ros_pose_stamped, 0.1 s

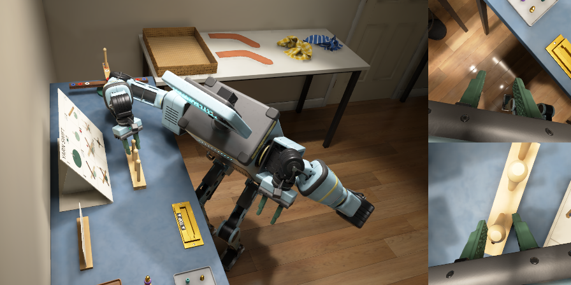R 381 -282 84, 2 29 -96, 100 -7 0, 40. L 385 349 192, 34 0 -94, 0 -100 0, 44. Base. Camera 1159 577 1147, -65 -39 -65, -60 79 12
right_pose: {position: {x: 0.3815, y: -0.2817, z: 0.0843}, orientation: {x: -0.724, y: -0.673, z: -0.107, w: 0.103}}
right_gripper: {position: 0.0399}
left_pose: {position: {x: 0.3847, y: 0.3487, z: 0.1925}, orientation: {x: -0.985, y: 0.002, z: -0.174, w: 0.002}}
left_gripper: {position: 0.0440}
base: {forward: 0.0000, left: 0.0000, turn_left: 0.000}

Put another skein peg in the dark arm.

right_pose: {position: {x: 0.3816, y: -0.2794, z: 0.0702}, orientation: {x: -0.724, y: -0.673, z: -0.109, w: 0.103}}
